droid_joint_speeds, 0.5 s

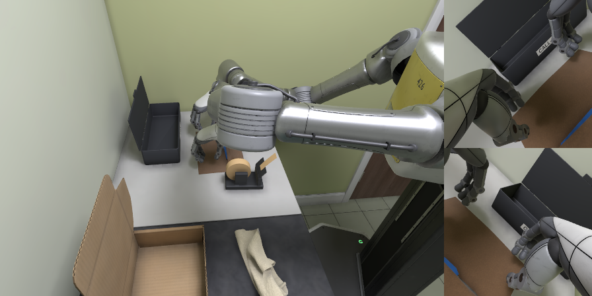R joints 38 21 -23 97 35 -84 5, 702 -135 852, -3 -2 -100, 82 57 -3, 32, tips 15 26 134, 25 75 136, 6 75 135, -12 75 132. L joints 90 34 -97 91 -123 67 -82, 639 25 850, -3 -1 -100, -99 -16 3, 32, tips 15 -27 134, 25 -75 135, 7 -75 135, -11 -75 131. Torso joints 692. Base. Camera 420 674 1464, 20 -74 -65, -96 -27 1

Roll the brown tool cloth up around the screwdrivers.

[-0.04, -0.04, -0.04, -0.13, -0.03, 0.19, -0.08, 0.69, 0.000, 0.000, 0.000, 0.000, 0.000, 0.000, 0.000, 0.000, 0.000, 0.000, 0.000, 0.000, -0.09, -0.06, -0.04, -0.11, -0.12, -0.09, -0.01, 0.69, 0.000, 0.000, 0.000, 0.000, 0.000, 0.000, 0.000, 0.000, 0.000, 0.000, 0.000, 0.000, 0.000, 0.000, 0.000, 0.000]
